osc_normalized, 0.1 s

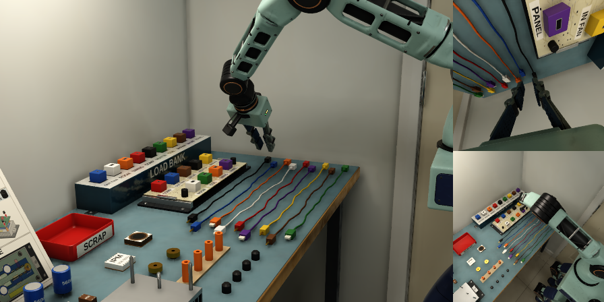R 573 -265 78, -1 -67 -74, 100 -7 5, 23. Base. Camera 20 1166 479, 41 -87 -27, -91 -42 -1

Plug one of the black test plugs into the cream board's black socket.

[0.023, -0.012, -0.060, -0.015, 0.021, 0.029, 0.66, 0.000, 0.000, 0.000]
